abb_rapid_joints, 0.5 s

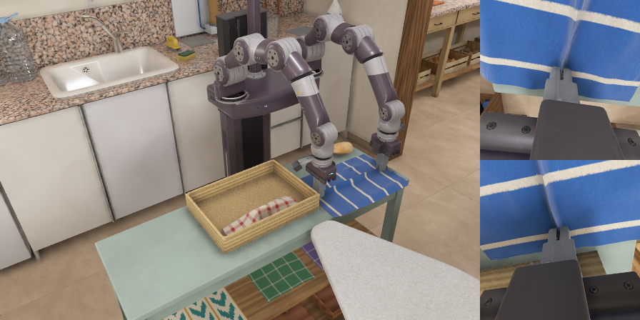R joints -5 51 19 76 -1 34 -81, 523 -146 18, -1 -1 -100, 100 -5 -1, 2. L joints -6 47 32 61 1 40 -88, 537 136 17, -1 -1 -100, -100 6 1, 2. Torso joints 752. Base. Camera 1290 -893 844, -72 43 -55, 53 84 -5
T_ROB_R: MoveAbsJ [-5.4,50.6,19.2,76.1,-0.7,34.3,-81.0], vmax, fine, tool0;
T_ROB_R: g_MoveTo 2.4;
T_ROB_L: MoveAbsJ [-6.2,47.5,32.0,60.5,0.7,40.4,-87.7], vmax, fine, tool0;
T_ROB_L: g_MoveTo 2.4;
Set_torso [751.6];
Set_base [0.0,0.0,0.0];

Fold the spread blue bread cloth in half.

T_ROB_R: MoveAbsJ [-5.0,43.9,15.1,76.1,0.4,43.0,-83.4], vmax, fine, tool0;
T_ROB_R: g_MoveTo 0.0;
T_ROB_L: MoveAbsJ [-6.1,40.6,28.5,61.9,-0.1,47.1,-86.2], vmax, fine, tool0;
T_ROB_L: g_MoveTo 0.0;
Set_base [0.0,0.1,0.0];
